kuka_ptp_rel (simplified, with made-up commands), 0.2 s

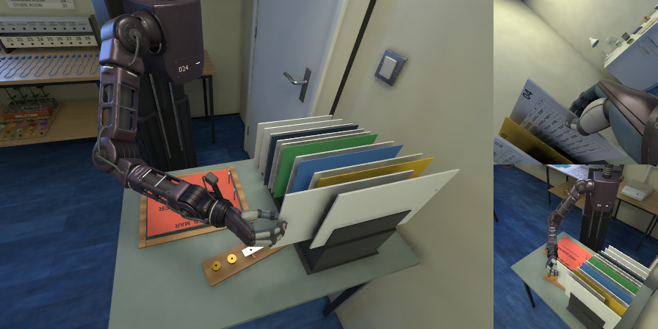R joints 19 37 -18 83 42 1 89, 630 -253 248, 68 73 6, 73 -68 1, 5, tips 12 30 104, 17 48 105, 3 48 105, -11 48 102, -23 45 92. Torso joints 739. Base. Camera 703 -518 660, -39 61 -70, 81 59 6

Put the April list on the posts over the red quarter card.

PTP_REL {A1 9.42, A2 2.20, A3 -16.35, A4 -10.13, A5 0.32, A6 15.24, A7 7.47}
GRIP(13.5)
SET_thumb({thumb_x 0.1, thumb_y -0.9, thumb_z 1.0})
SET_index({index_x 0.0, index_y 1.8, index_z 0.7})
SET_little({little_x 0.1, little_y 7.0, little_z 0.0})
